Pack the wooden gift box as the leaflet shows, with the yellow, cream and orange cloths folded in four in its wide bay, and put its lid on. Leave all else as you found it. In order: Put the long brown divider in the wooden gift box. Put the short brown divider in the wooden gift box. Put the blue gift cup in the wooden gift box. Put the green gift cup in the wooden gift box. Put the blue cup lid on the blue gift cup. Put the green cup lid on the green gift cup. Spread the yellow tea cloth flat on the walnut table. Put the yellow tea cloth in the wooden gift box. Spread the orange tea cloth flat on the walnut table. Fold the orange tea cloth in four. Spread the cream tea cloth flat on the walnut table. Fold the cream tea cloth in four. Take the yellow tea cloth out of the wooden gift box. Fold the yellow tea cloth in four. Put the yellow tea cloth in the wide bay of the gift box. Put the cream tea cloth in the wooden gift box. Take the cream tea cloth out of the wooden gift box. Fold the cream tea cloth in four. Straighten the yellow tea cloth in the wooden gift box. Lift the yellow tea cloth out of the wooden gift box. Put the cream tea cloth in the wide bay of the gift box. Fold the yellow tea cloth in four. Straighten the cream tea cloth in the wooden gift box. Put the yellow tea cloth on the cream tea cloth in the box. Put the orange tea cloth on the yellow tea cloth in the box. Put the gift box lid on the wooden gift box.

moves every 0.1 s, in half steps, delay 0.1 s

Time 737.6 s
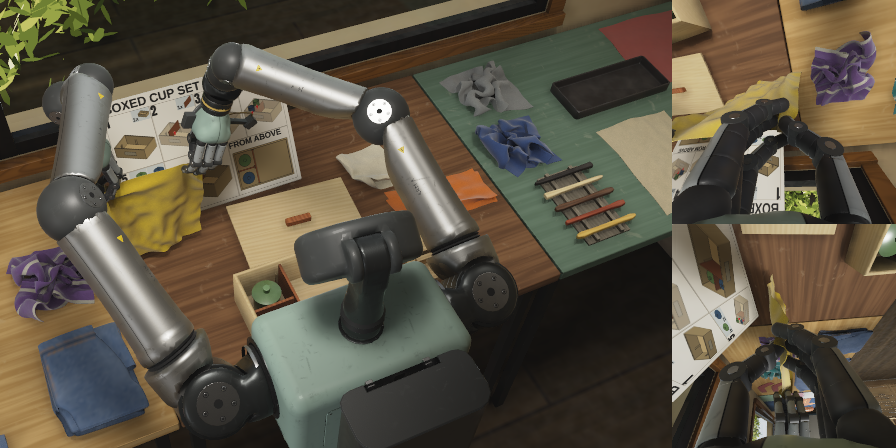C551 R447822546470594483544498410000t500492645i523496645m500508648r477503646e534756517 L402821525510599501402511485000t500502644i523496645m500485648r477503645e417746450

hold
hold
hold
hold
hold
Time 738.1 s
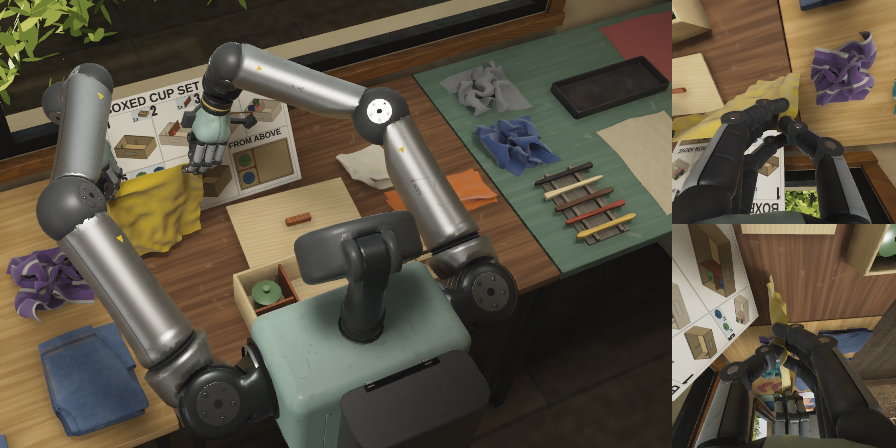C551 R447821546470594483544498410000t500492645i523496645m500508648r477503646e534756517 L402821525510599502402511485000t500502644i523496645m500485648r477503645e417746450

hold
hold
hold
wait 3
L502504497
R505500497 L502510497
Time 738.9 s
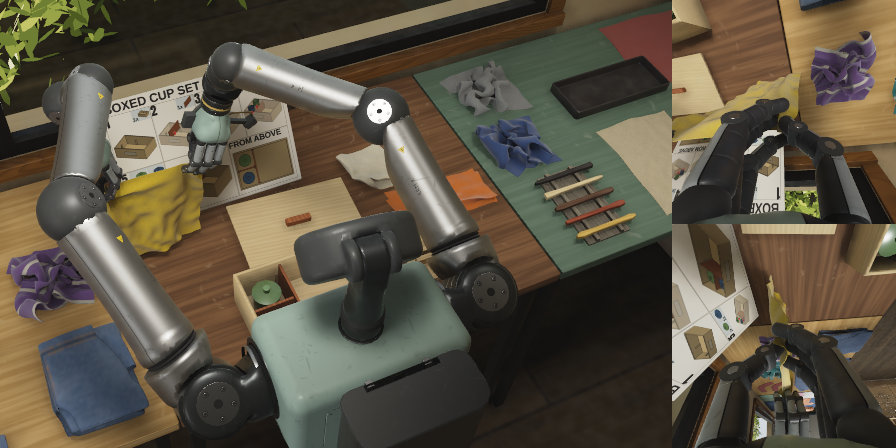C551 R447821546470594483544498410000t500492645i523496645m500508648r477503646e534756517 L402821525510599502402510485000t500502644i523496645m500485648r477503645e417746450

L504516495
R508502496 L505520494
R510506490 L506524489
R513510487 L508528486
R512514484 L509526482
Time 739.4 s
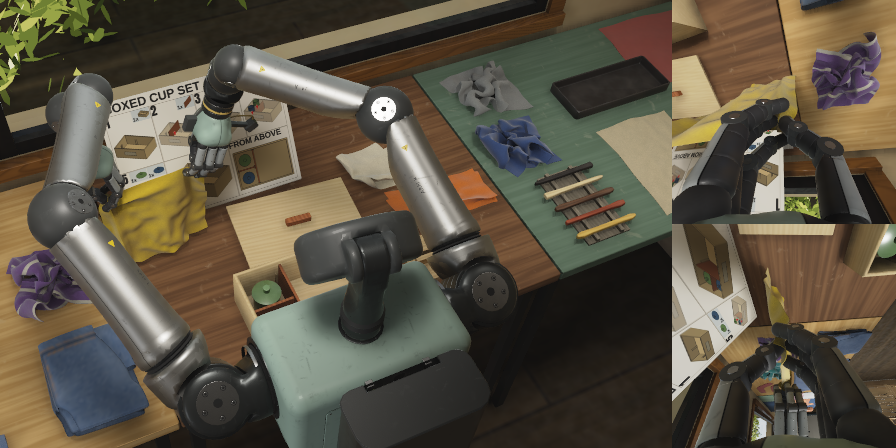C551 R448823544470594483544498410000t500492645i523496645m500508648r477503646e537756519 L403828523510599501402510485000t500502644i523496645m500485648r477503645e413748447

R513518480 L513526477
R516520477501502498500 L513526474
R517522475 L513526474
R517522475501500498500 L513524474
R517522475501500498500 L513524474
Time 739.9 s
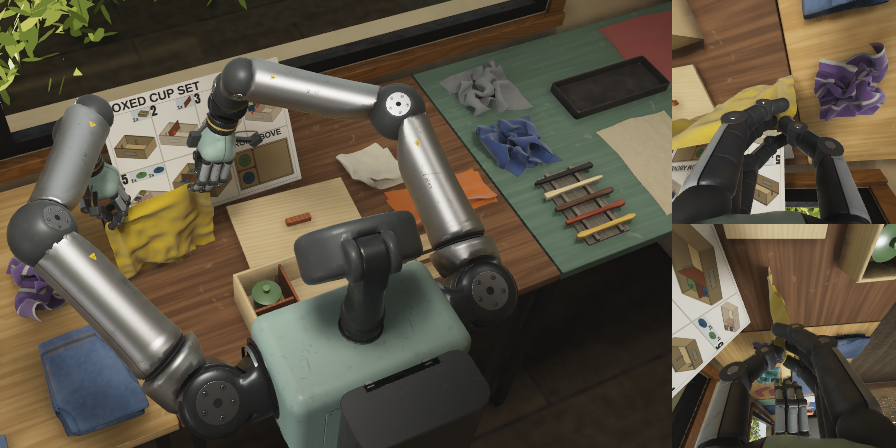C551 R450829539471594484544498410000t500492645i523496645m500508648r477503646e542758523 L406834518510599502402510485000t500502644i523496645m500485648r477503645e407750442

R516522477502500497500 L513524474
R516524477 L514524473
R516524477501500496500 L514524473
R517522475 L514524476
R517522475502500497500 L514524476
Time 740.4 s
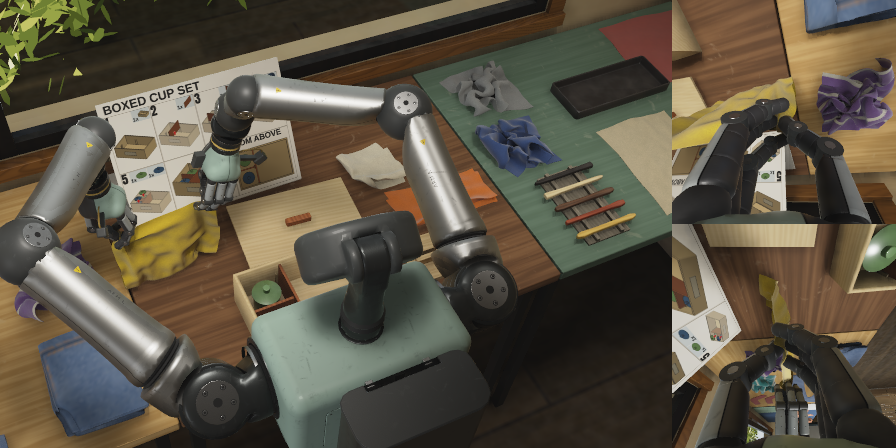C551 R453836533474596485544498410000t500492645i523496645m500508648r477503646e545761526 L409841511510599502402510485000t500502644i523496645m500485648r477503645e402754436

R517524475 L513524474500498500500e490506487
R516524477500500497500 L513524474e490508487
R516522477501500496500 L513522474
R514524476 L514524473
R514524476502500497500 L513524474
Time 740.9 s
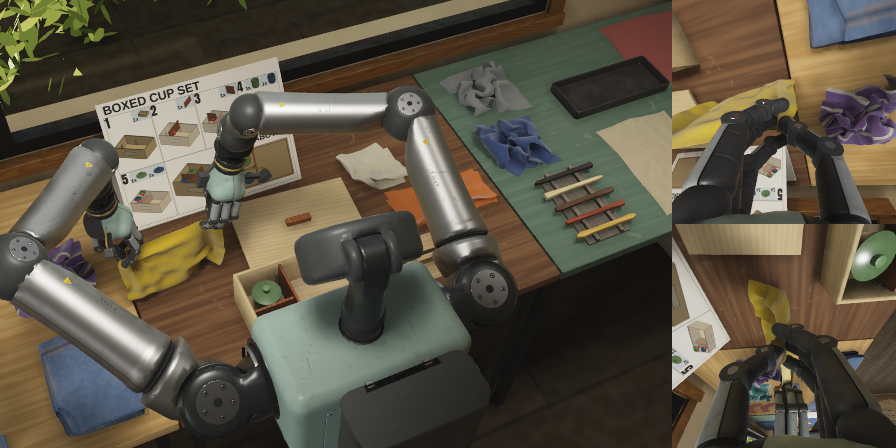C551 R456842526477596487544498410000t500492645i523496645m500508648r477503646e547763527 L412848505510599502402510485000t500502644i523496645m500485648r477503645e398756431

R517524475 L513524474
R517522475502500497500 L513524474
R516522477501502496500 L515524474
R514524476 L514524473
R513520477501500498500 L511520476e488524493
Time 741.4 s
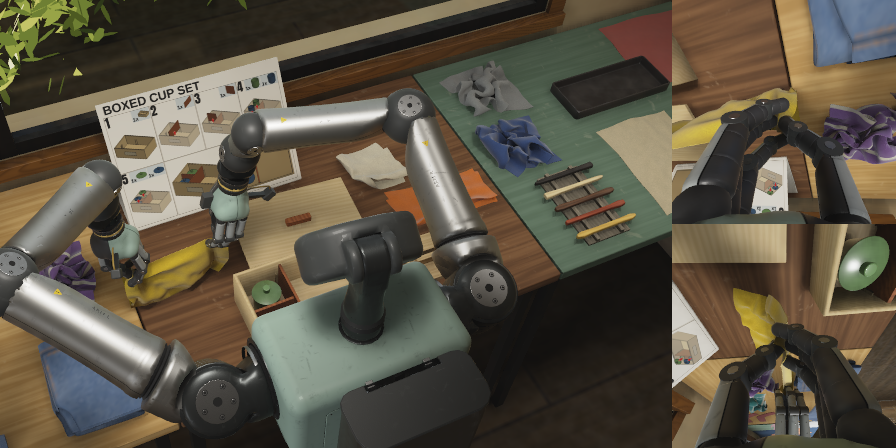C551 R460850519480597488544498410000t500492645i523496645m500508648r477503646e548767529 L416856498510599502402510485000t500502644i523496645m500485648r477503645e394761426

R513518480502500497500 L510518480e487526494
R512514484 L508516483
R510512487 L507512485
R509508489 L506508489
R508504493 L505506491
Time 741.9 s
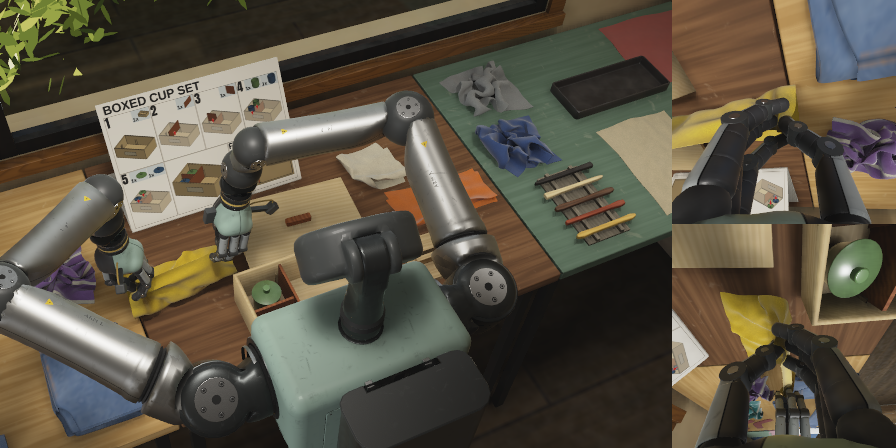C551 R462854515482598489544498410000t500492645i523496645m500508648r477503646e547768530 L418860494510599502402510485000t500502644i523496645m500485648r477503645e392765424

R505502497501500498500
hold
R503498500500500500500
hold
hold
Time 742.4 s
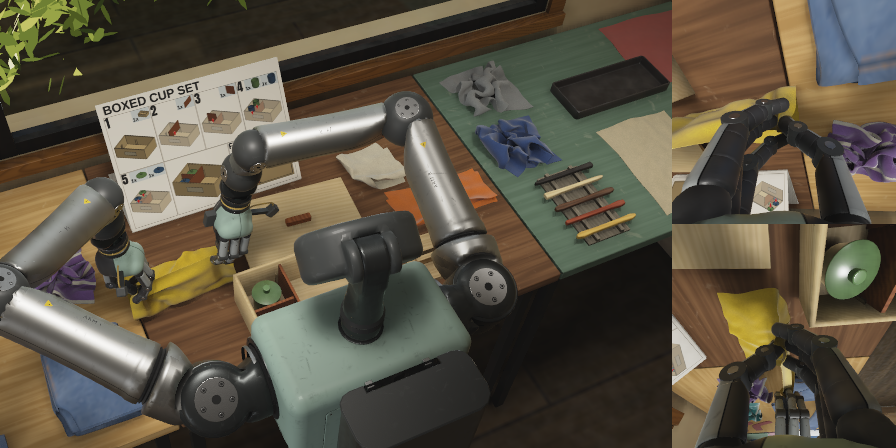C551 R462855515482598489544498410000t500492645i523496645m500508648r477503646e547769529 L418861493510599502402511485000t500502644i523496645m500485648r477503645e391765424

R503500502 L500498503
R502502507 L499498507
R500506510 L497498513
R500508513 L496498518
R499510517498500499500 L495500522
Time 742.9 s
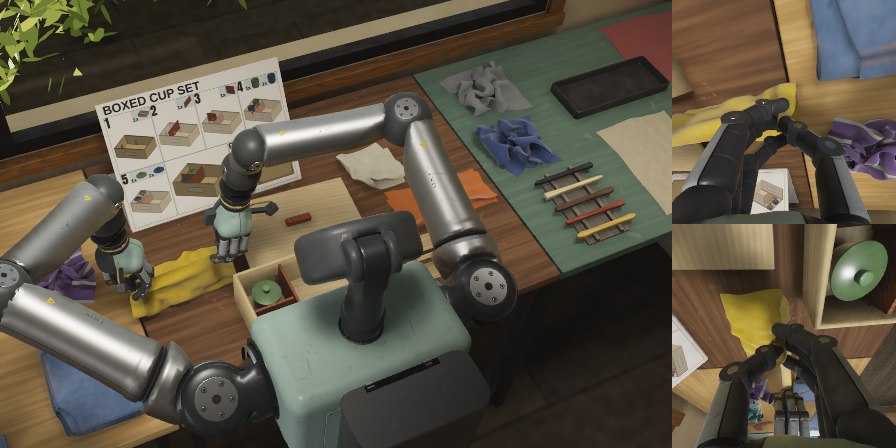C551 R461856517482598489544498410000t500492645i523496645m500508648r477503646e547769530 L417861496510599502402511485000t500502644i523496645m500485648r477503645e392765426

R497512520500500497500 L494502523
R493512522 L493504525
R493512522500500497500 L491506524
R494512523500500497500 L493506522
R494512523501500496500 L494508523
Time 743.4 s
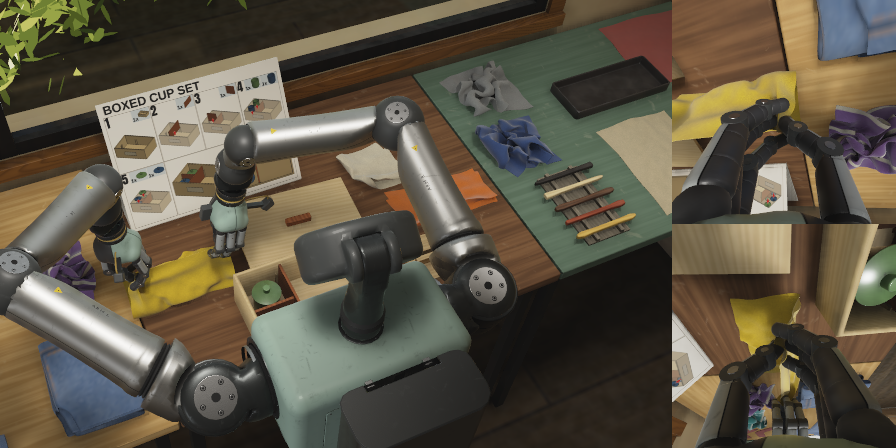C551 R459860524485598489544496410000t500492645i523496645m500508648r477503646e542771528 L414862503510599502402511485000t500502644i523496645m500485648r477503645e394766432

R494512523501500496500e474500487 L494508523
R494514523500500497500 L494508523
R493512522500500497500 L495510522500496503500
R494516521501500496500 L495512522500492503500
R495518519501500496500 L495512522500490503500
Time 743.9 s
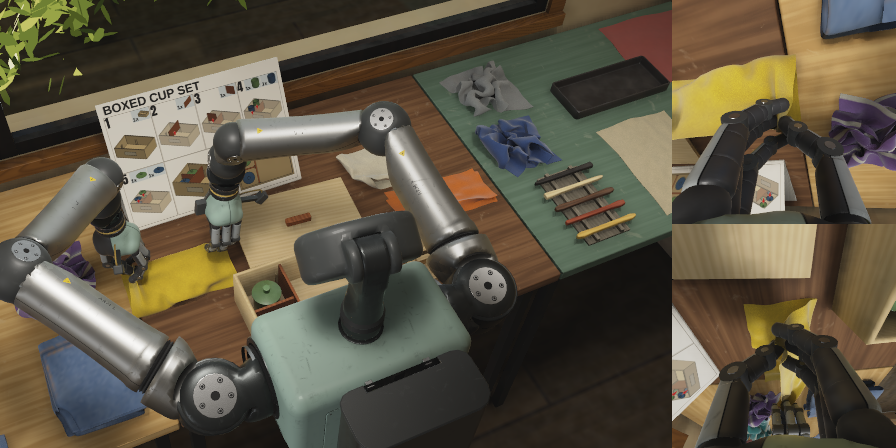C551 R457864530489599489544494410000t500492645i523496645m500508648r477502646e536773526 L413866510510600502402510482000t500502644i523496645m500485648r477503645e396768438

R495520519499500494500 L495514519499490504500
R495520519499500494500 L497516520499488504500
R495518519501500496500 L497516520499488504500
R496520518501500496500 L496516518499490504500
R497522513501500496500 L498516516500490503500
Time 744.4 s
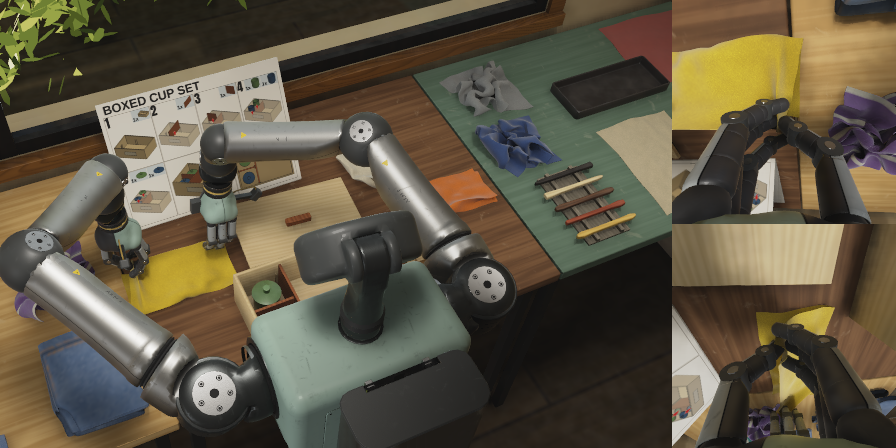C551 R455869535494599488544492410000t500492645i523496645m500508648r477502645e529776523 L411870515506600501404506473000t500502644i523496645m500485648r477503645e398770444

R499524512 L497520513500492503500
R498522509 L498522509
R502522504500500500500 L501520506500498500500
R504520501 L503518502e500524510
R502516501 L502514501
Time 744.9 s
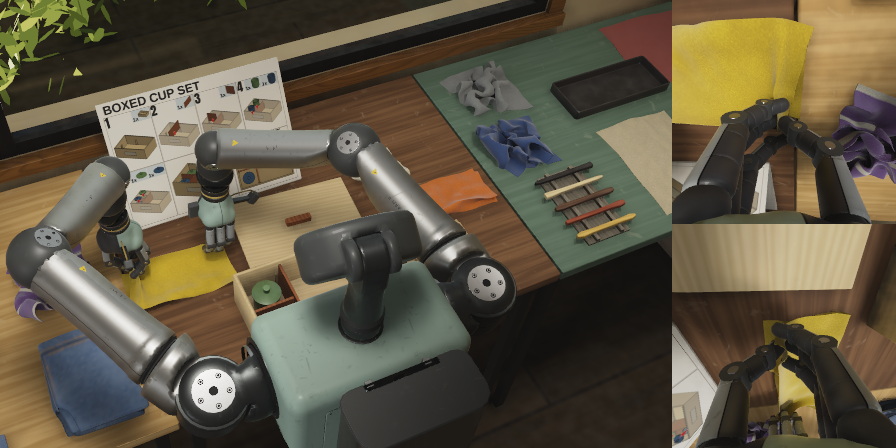C551 R454877538496599488544491411000t500492645i523496645m500508648r477502645e524781520 L410877518505600501406505468000t500502644i523496645m500485648r477503645e400775448

R502514501 L500512500
R503512500 L502508501
R504506501 L503506500
hold
R504498498
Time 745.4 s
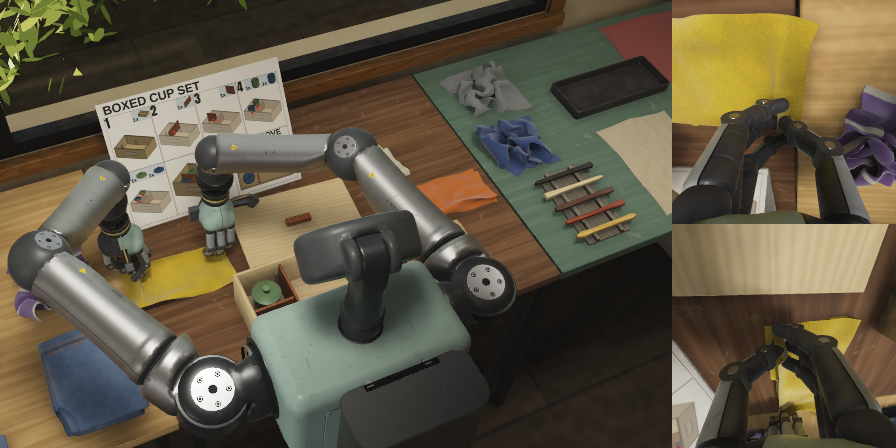C551 R454880539496599488544491411000t500492645i523496645m500508648r477502645e524783520 L410879519505600501405505468000t500502644i523496645m500485648r477503645e400777449

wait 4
L503498500
hold
hold
hold
Rt500507497i500502501m500493497r500501500 Lt500497498i500499500m500507498r500498500
Rt500499499i500511502m500501498r500508501 Lt500506500i500493501m500502499r500490502
Rt500490499i500517501m500509498r500515501 Lt500515501i500487501m500497499r500483501
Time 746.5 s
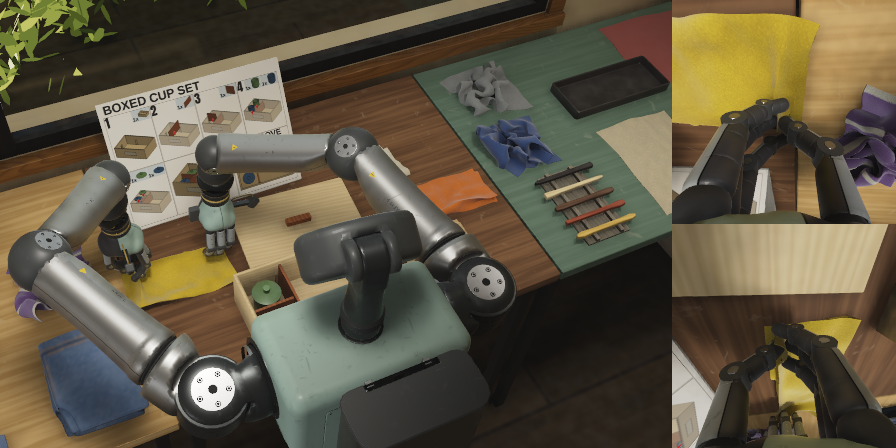C551 R454880539496599488544491411000t500492645i523498646m500509648r477503646e524783520 L410879519505600501406505468000t500503644i523495646m500486648r477501645e400777449

Rt500487500i500521501m500511498r500517501 Lt500518501i500486501m500495499r500480501
Rt500487500i500516500m500511499 Lt500515501
Lm500497500
Rt500496500i500505500m500503500 Lt500504500
hold
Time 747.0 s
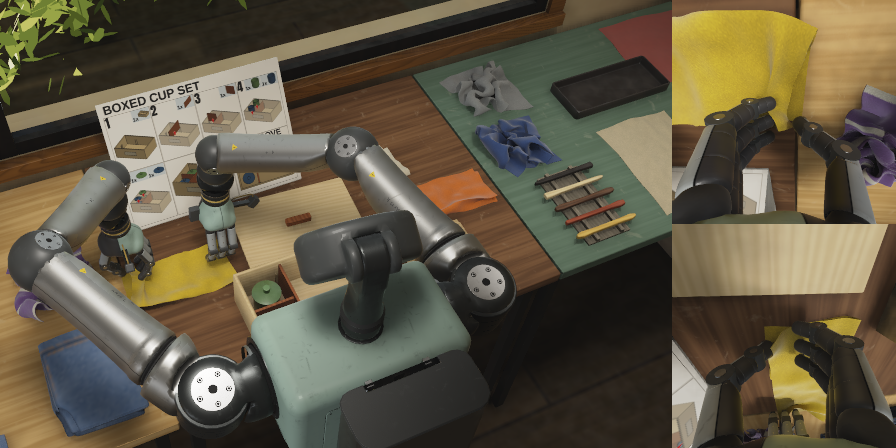C551 R454880539496599488544491411024t500478645i523519646m500520646r477520647e524783520 L410879519505600501405505468021t500520645i523481647m500481647r477482646e400777449

hold
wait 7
R503488500 L503488500
R503474500 L503476500
R503462500 L504464498
R506456499 L504460498500504500500
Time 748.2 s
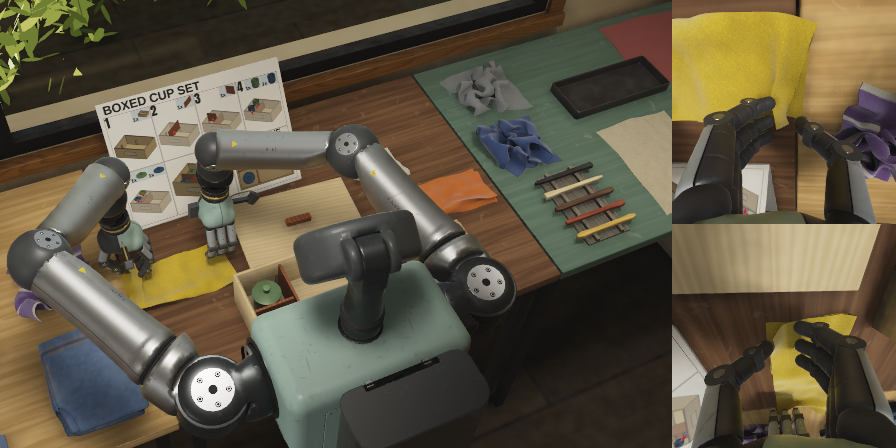C551 R454875539496599488544491410024t500478645i523520646m500520646r477520647e524780520 L410875519505600501405505468021t500521645i523481647m500481647r477481646e400775448

R512458501 L504464498502512501500
R519466502500500503500 L507472498500520503500
R524472501 L508480499499526502500
R529478502499500504500 L511488499500528500500
R527482501499500504500 L510490497500528500500
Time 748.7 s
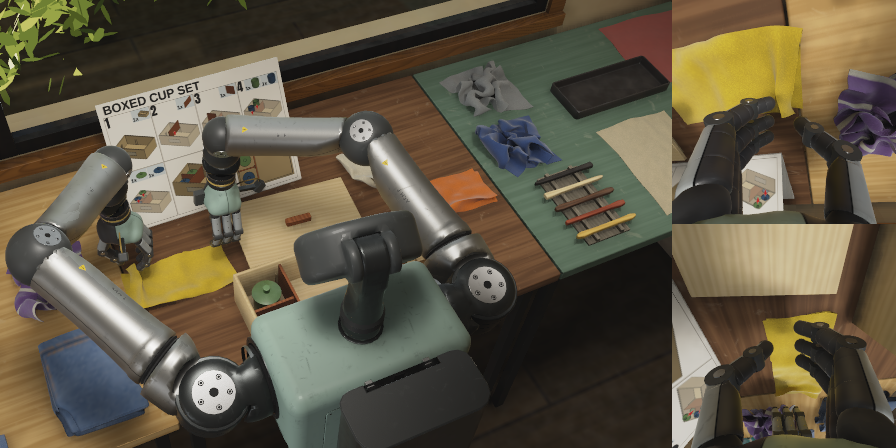C551 R458866539494599488544492410024t500478645i523520646m500520646r477520647e532774524 L412869519505600501401505487021t500521645i523481647m500481647r477481646e401771448

R526482503502500504500 L507488498499530502500
R527482501502500504500 L508488499502530501500
R529482502499500504500 L510490497502530501500
R527482501499500504500 L510490497499528502500
R526482503499500504500 L511490499499528502500e514486511
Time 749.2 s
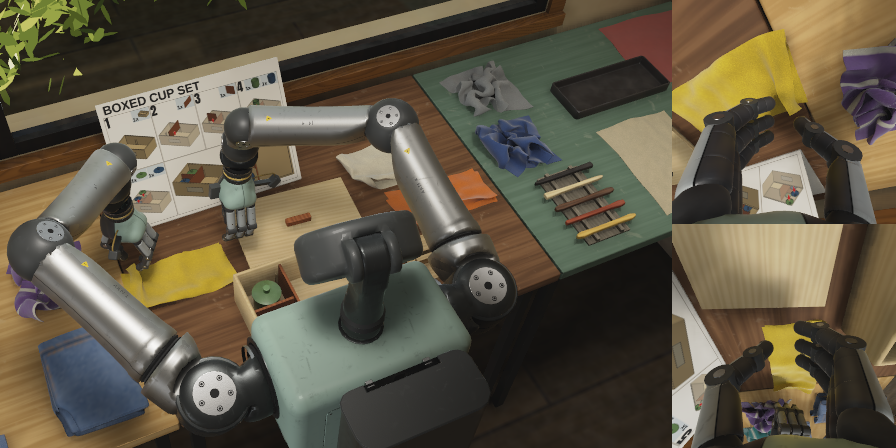C551 R465862540490599489544494410024t500478645i523520646m500520646r477520647e541772528 L413867518505600500401504513021t500521645i523481647m500481647r477481646e402769448

R528482504 L508490499500530500500e512484507
R527482501500500503500 L510488497500530500500
R526482500499500504500 L508488499502530501500
R527482501499500504500 L510490497502530501500
R529482502500500503500 L510490497500530500500e505500507
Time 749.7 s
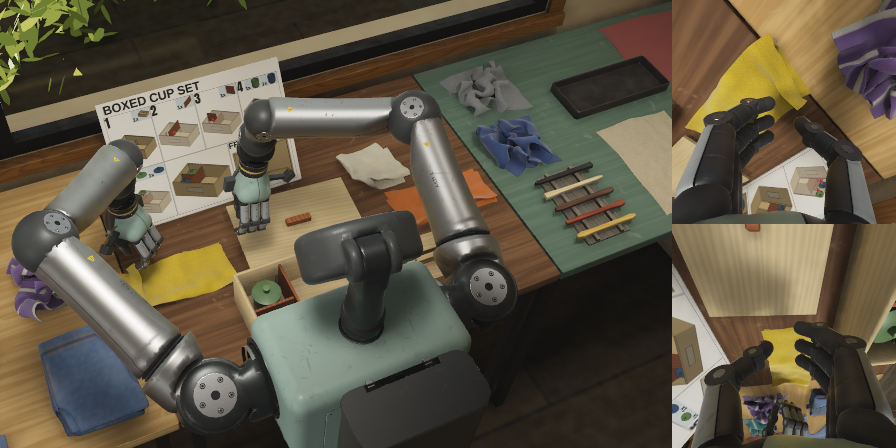C551 R472857541486598489544496410024t500478645i523520646m500520646r477520647e553769531 L415864518504600499410504543021t500521645i523481647m500481647r477481646e404764449

R526482503500502503500 L510490497499530502500e502508507
R526482503501502506500 L508490499500528503500
R527482501 L508488499502528501500
R527480501499500504500 L510488497500530500500
R526482500e527488501 L510490497500530500500
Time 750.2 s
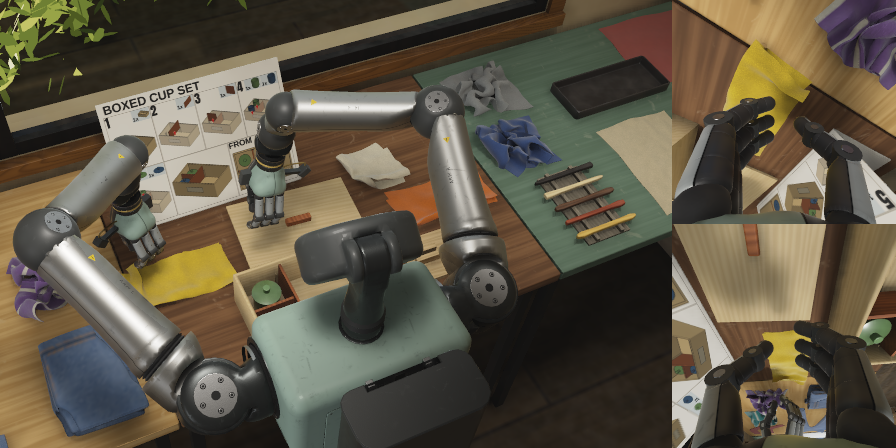C551 R479853542482598489543498410024t500478645i523520646m500520646r477520647e563767533 L417861518503600498425503567021t500521645i523481647m500481647r477481646e405763449

R526482503500500503500 L510490497500528500500
R526482503499500504500 L508490496500530500500
R527482501499500504500 L508490499502530501500
R527482501500500503500 L508488499500530503500
R527482501500500503500 L510488497500530503500
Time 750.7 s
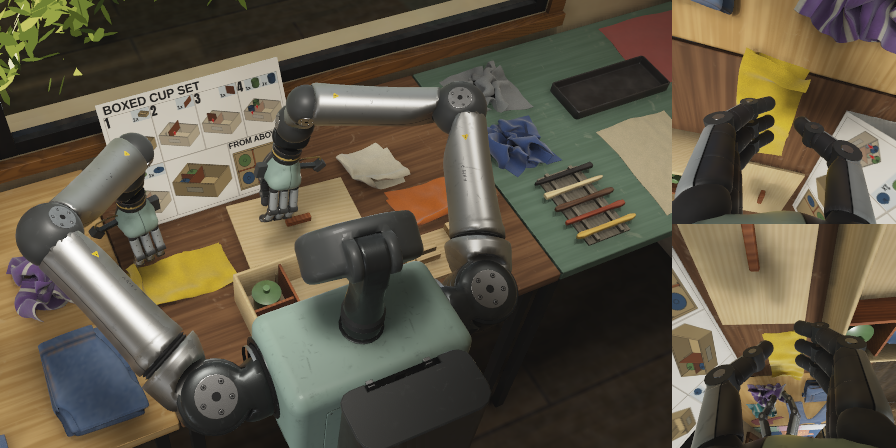C551 R486848543479597489543499410024t500478645i523520646m500520646r477520647e573764533 L419859518502600497447503585021t500521645i523481647m500481647r477481646e407760450

R524484501499500504500 L510492497500530500500
R524486501499500504500 L510494497500528500500
R524488501 L508496499500528500500e501508506
R522490502500500503500 L510496497500530500500
R520492500499500504500 L510498497500530500500
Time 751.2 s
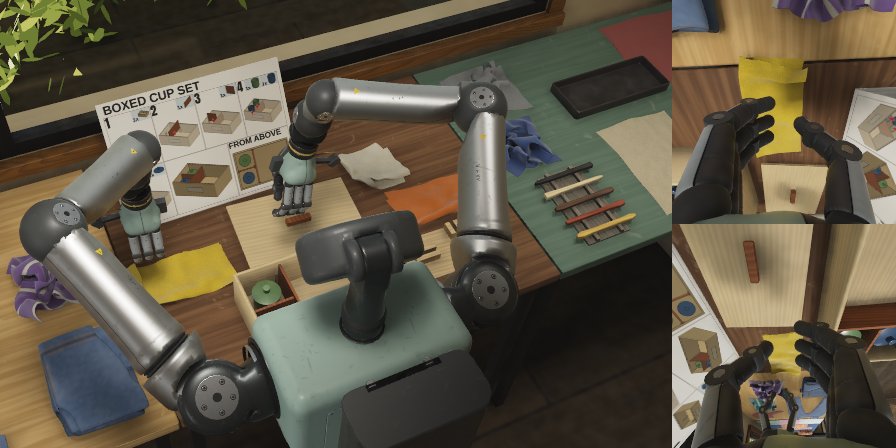C551 R492845543476596489543500410024t500478645i523520646m500520646r477520647e581764533 L421858518501600497473503596021t500521645i523481647m500481647r477481646e408759450

R523492500498500503500 L511498499500530500500
R524492501498500503500 L511498499500528500500
R523492503 L511498499502528501500
R522492502499500502500 L511498499502530501500
R522492502498500503500 L510498497500530500500
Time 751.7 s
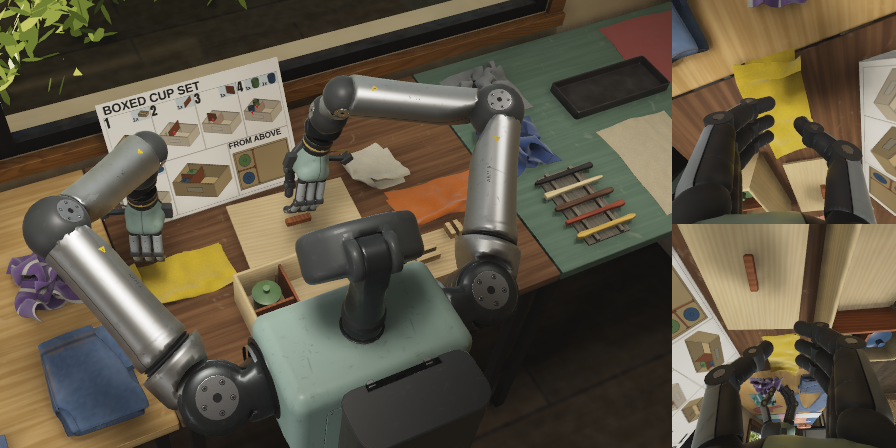C551 R498843544473595487543500410024t500478645i523520646m500520646r477520647e589765533 L424858518500600497501503600021t500521645i523481647m500481647r477481646e409757451

R523492500499500504500 L510500497500530500500e502506507
R523492500 L511500499500530500500e497514508
R522492502499500502500 L510498497500528500500e499510507
R520492500498500503500 L510498497500528500500
R523492500 L510498497500530500500
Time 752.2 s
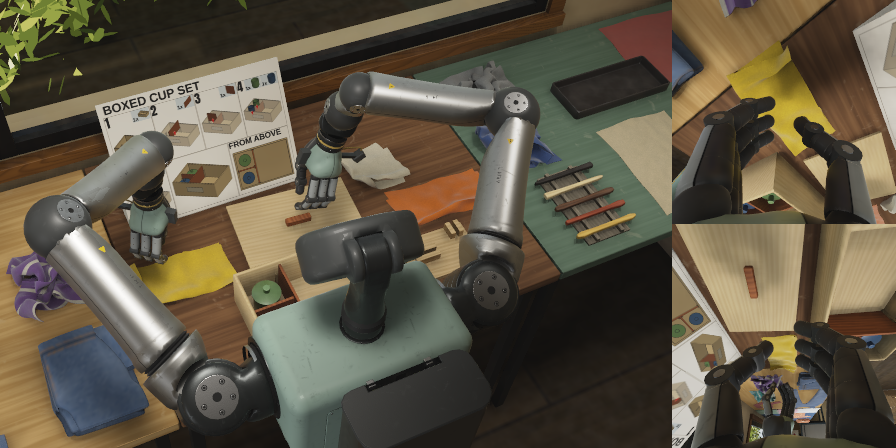C551 R504841545470594486543500410024t500478645i523520646m500520646r477520647e596766532 L427858518499600497529503596021t500521645i523481647m500481647r477481646e409758452

R523490500499500504500 L511498499500530500500
R522492502 L511498499500530500500
R522492502498500503500 L510498497500530500500
R522492502 L510498497500530500500
R523492500499498502500 L510500497500528500500
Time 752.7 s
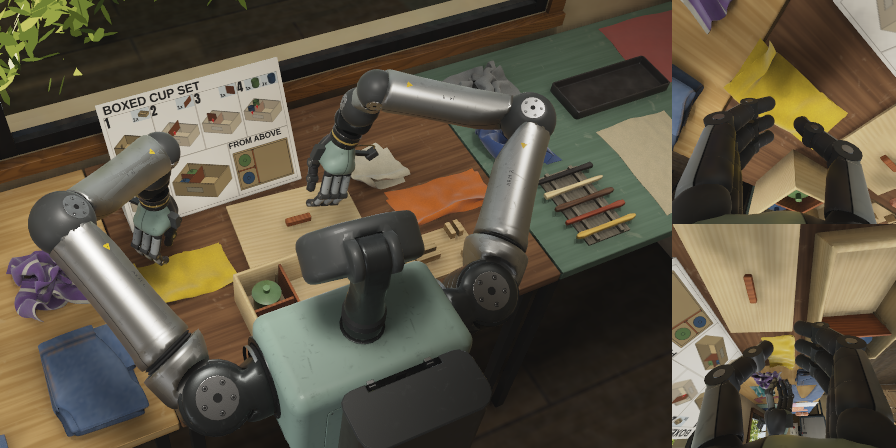C551 R510839546467593484543500410024t500478645i523520646m500520646r477520647e603767530 L429858518499600497556503583021t500521645i523481647m500481647r477481646e411757453

R523492500498500503500 L510500497502528501500e496512505
R523492500499500504500 L510498497502530501500
R520492500 L510498497500530500500
R522492502499500502500 L510498497500530500500
R522492502498500503500 L510498497500528500500
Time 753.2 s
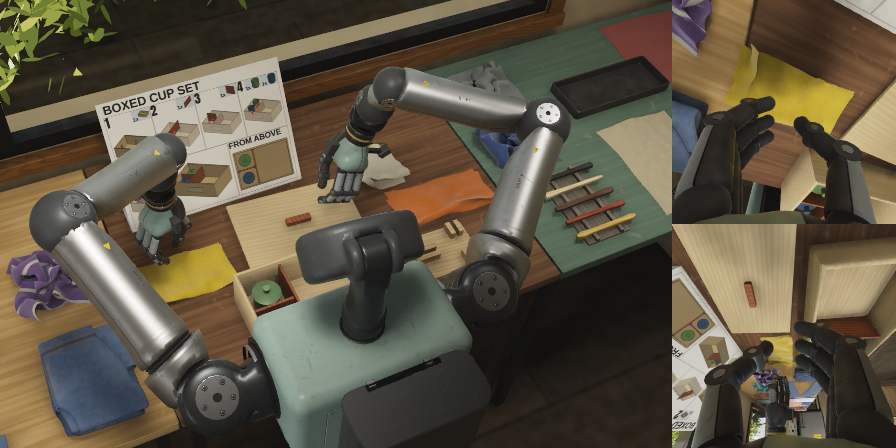C551 R515838546465592483543500410024t500478645i523520646m500520646r477520647e609768528 L432858518498600498575503566021t500521645i523481647m500481647r477481646e411757453

R517492501e516498492 L510498497500526500500
R516492500499500502500e511496493 L507498498500524500500
R514494498499500502500e511502496 L505498497501518498500
R511496499e507502498 L505498497501514498500
R508496499 L504500498500512500500
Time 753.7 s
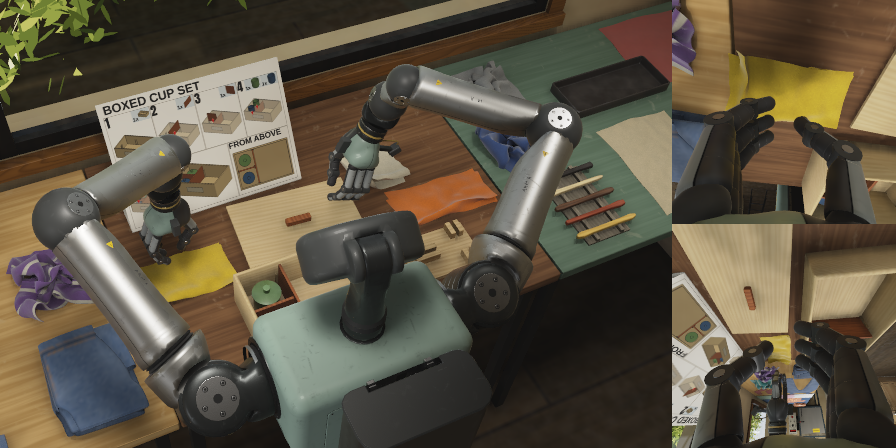C551 R520836547462591482543500410024t500478645i523520646m500520646r477520647e614768526 L434858518498600499588502547021t500521645i523481647m500481647r477481646e412756453

R506496499 L501500498500508500500
L501498498500504500500
L500498497
hold
hold
hold
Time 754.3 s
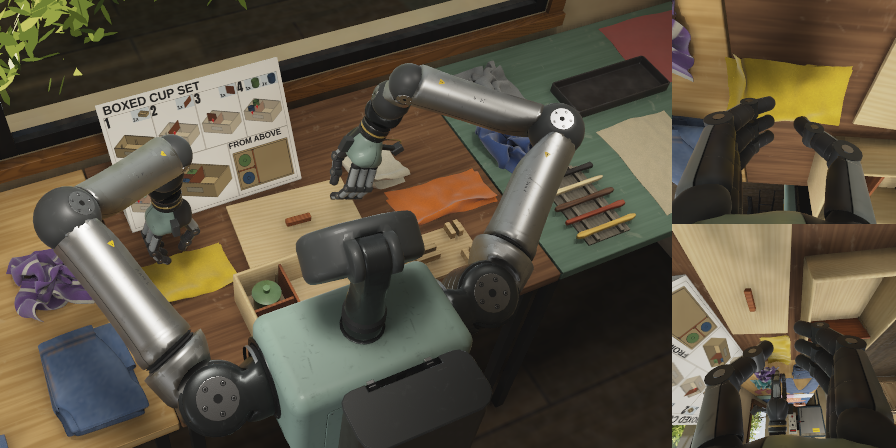C551 R521836547462591482543500410024t500478645i523520646m500520646r477520647e615768526 L434858518498600498590503543021t500521645i523481647m500481647r477481646e413755453

hold
R498498496
R497498495 L498500496
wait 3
L500500497t500502500i500498500m500498500r500498500
L501504498t500505500i500495500m500495500r500494500
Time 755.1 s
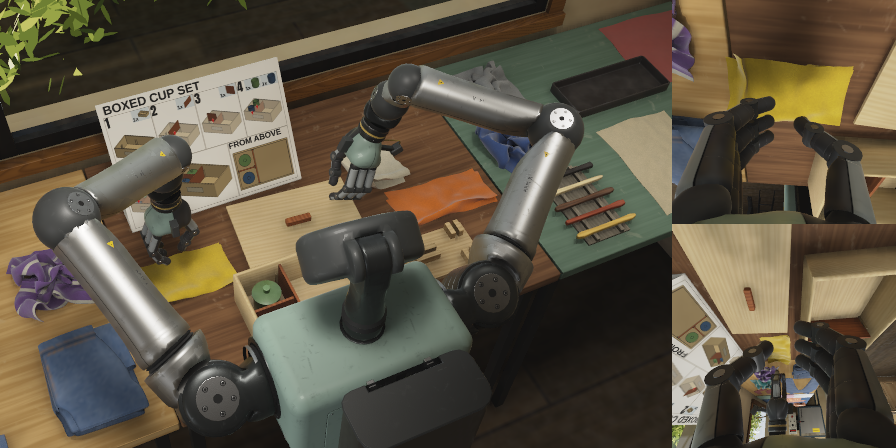C551 R520836547462591482543500410024t500478645i523520646m500520646r477520647e614768526 L434858518498600498590503544022t500521645i523481647m500481647r477481646e412756453

L501508498t500509500i500491500m500491500r500491500
L501510498500498500500t500511500i500489500m500489500r500489500
L501514498t500512500i500488500m500488500r500488500
L502516497t500512500i500488500m500488500r500488500
L502518497501498498500t500513500i500488500m500488500r500488500
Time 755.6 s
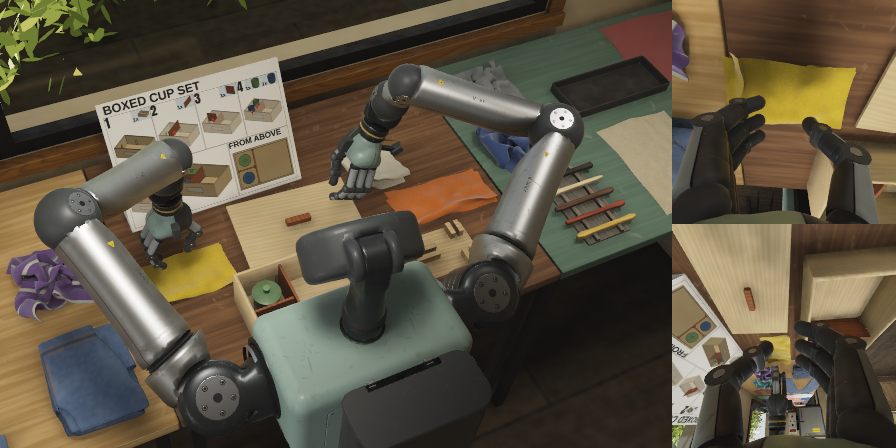C551 R520836547462591482543500410024t500478645i523520646m500520646r477520647e614768526 L434861518498600498590503544046t500532645i523469647m500469647r477469646e412757454

L501518498t500513500i500488500m500488500r500488500
L501516498500498500500t500513500i500489500m500489500r500489500
L503516500t500509500i500492500r500492500e497520510
L503518500502498501500e493526509
L501518498e492526507
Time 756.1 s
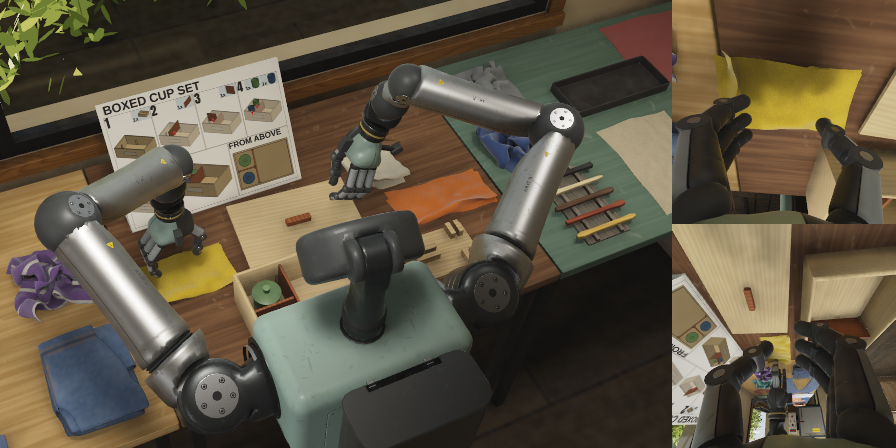C551 R520836547462591482543500410024t500478645i523520646m500520646r477520647e614768526 L435867518498600499589502546077t500549645i523453647m500453647r477453647e411762456

L501516496500498500500
L502516497m500499500
L503516500501498498500
L503518500501496498500
L501518498
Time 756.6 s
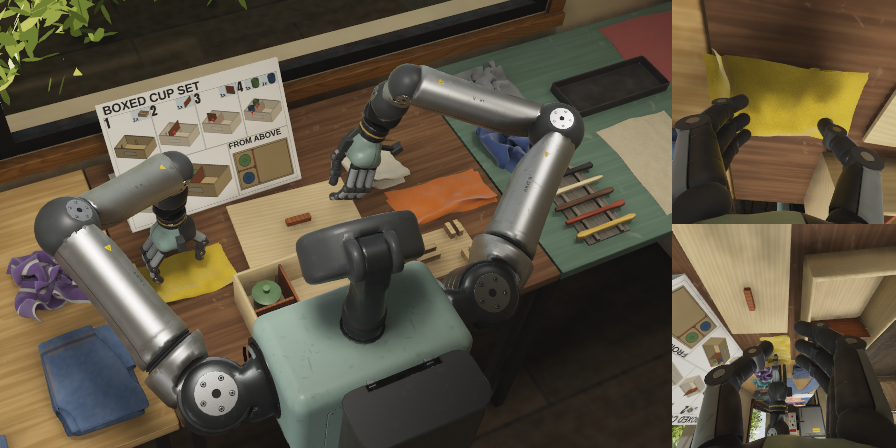C551 R520836547462591482543500410024t500478645i523520646m500520646r477520647e614768526 L436872518499600499588502548079t500549645i523452647m500452647r477452647e410766457

L501516498
L503514500500498500500
L504512498
L502510497
L500508497
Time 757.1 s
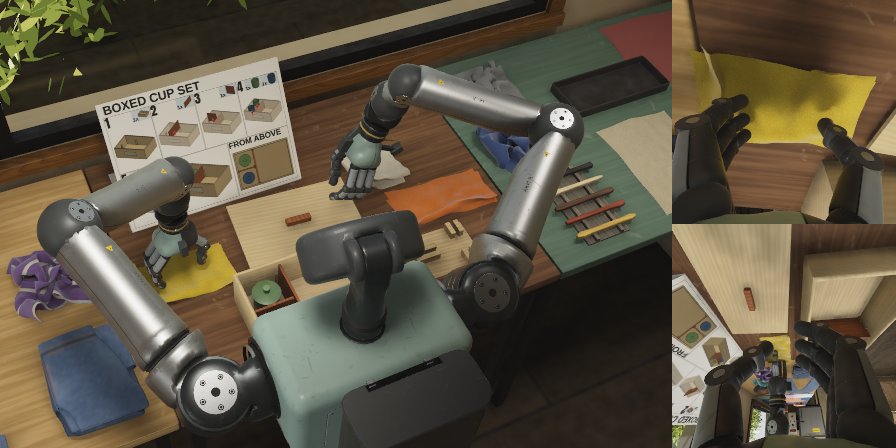C551 R520836547462591482543500410024t500478645i523520646m500520646r477520647e614768526 L436876518499600498587502549079t500549645i523452647m500452647r477452647e410768458

L500506497
L501504498502498501500
hold
L500500497500500500500
hold
hold
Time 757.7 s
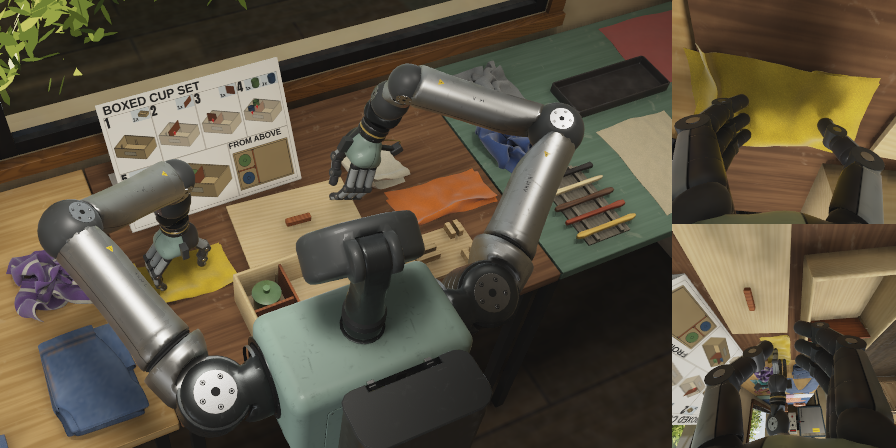C551 R520836547462591482543500410024t500478645i523520646m500520646r477520647e614768526 L436877518498600499587502550079t500549645i523452647m500452647r477452646e410770459

L500504497
L501510498
L501516498
L500518497
L500516497
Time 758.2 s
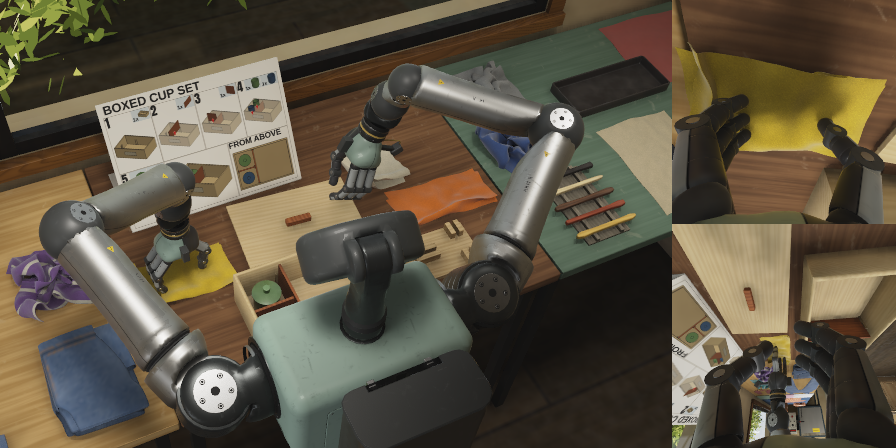C551 R520836547462591482543500410024t500478645i523520646m500520646r477520647e614768526 L437880518498600499587502550079t500549645i523452647m500452647r477452646e410771460

L498512499
L498508499
hold
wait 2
Lt500497500i500503500m500503500r500504500
Lt500493500i500507500m500507500r500507500
